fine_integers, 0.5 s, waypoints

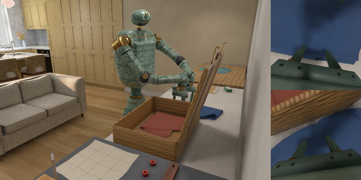R 463 -71 839, 0 -28 -96, -100 -3 1, 64. L 461 94 836, 1 -27 -96, -100 -2 0, 67. Base. Camera 1069 -1353 1405, -59 75 -30, 78 62 -1
46344,-7121,83911,20963,-20379,2913,6404,46088,9372,83568,21001,-20490,2928,6700,0,0,0

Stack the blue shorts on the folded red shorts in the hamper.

46319,-8132,80049,20962,-20435,2969,6404,46161,8549,80333,21002,-20472,2930,6700,2,-6,1
